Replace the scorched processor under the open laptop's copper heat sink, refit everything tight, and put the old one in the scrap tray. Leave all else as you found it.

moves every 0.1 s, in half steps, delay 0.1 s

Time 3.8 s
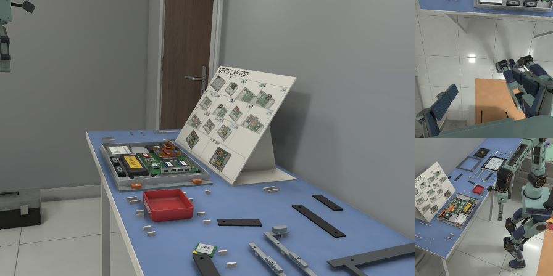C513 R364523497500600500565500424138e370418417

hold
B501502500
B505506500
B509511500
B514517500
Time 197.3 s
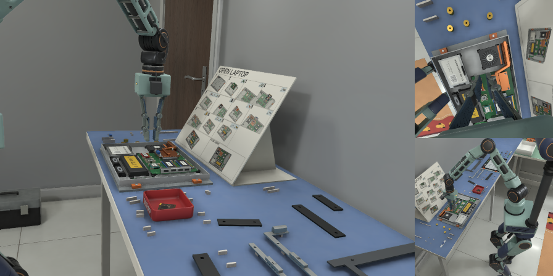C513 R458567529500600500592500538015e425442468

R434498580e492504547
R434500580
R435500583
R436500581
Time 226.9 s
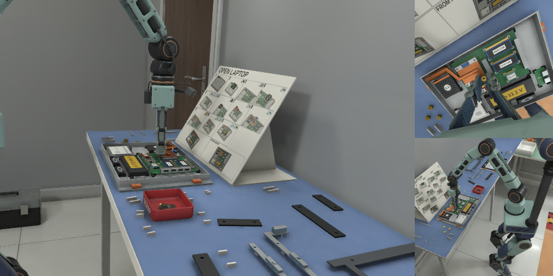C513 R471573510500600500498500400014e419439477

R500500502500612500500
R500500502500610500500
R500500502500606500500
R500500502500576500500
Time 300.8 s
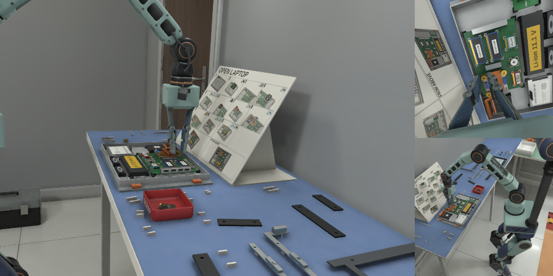C513 R483573515500600500408500462020e421446489

hold
R500498500500454500500
R500496500498408500500
R502496499498390500500
R500500500500390500500e518502461
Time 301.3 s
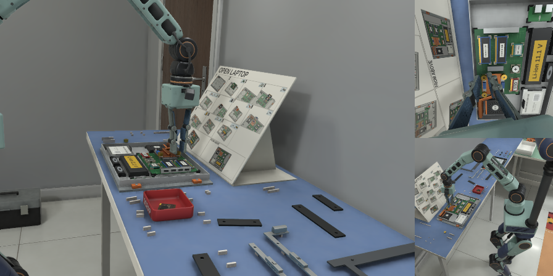C513 R483572515500600500433500426020e423445485

R500502500500388500500
R500500498500388500500
R500500500500388500500
R500500500500390500500
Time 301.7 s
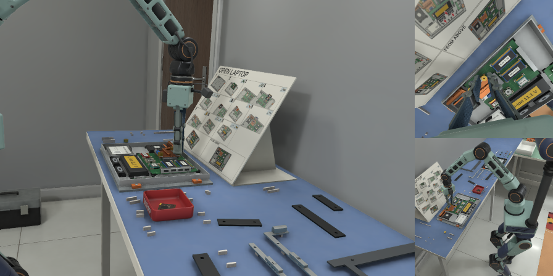C513 R483572515500600500511500401020e427446477

R498500500500392500500
R500500500500388500500e520510462
R500502500500388500500
R500502500500390500500
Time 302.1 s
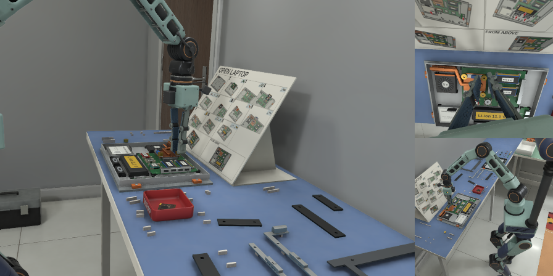C513 R483572515500600500581500441020e431448470

R498500500500392500500
R500500500500390500500
R500500498500390500500
R500502500500388500500e517520465
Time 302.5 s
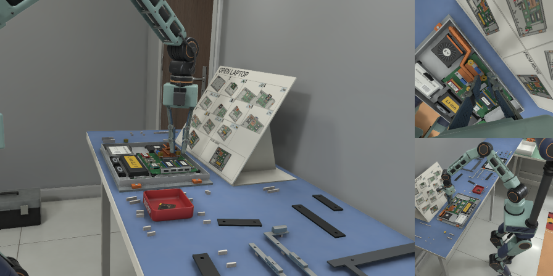C513 R483572515500600500598500520020e434451463

R500500500500388500500
R500500500500390498500
R500500500500390498500
R498502500500390500500e518526470
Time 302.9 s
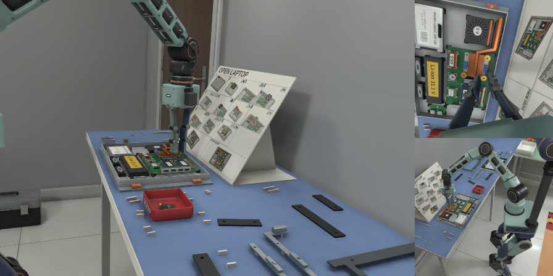C513 R483572515500600500551500586020e437455456

R500502500498388500500
R502502500500396500500
R500500500500420500500
R500500498500454500500
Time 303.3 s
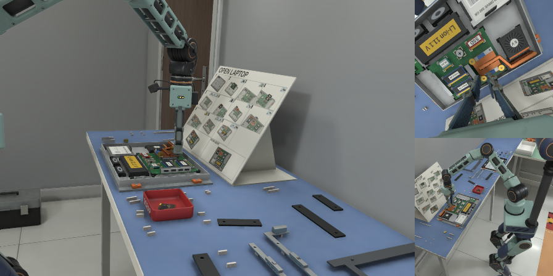C513 R483572515500600500475500597020e440460451

R498502501500480500500
R500502500500494500500
R500500500
R500500500500500500480
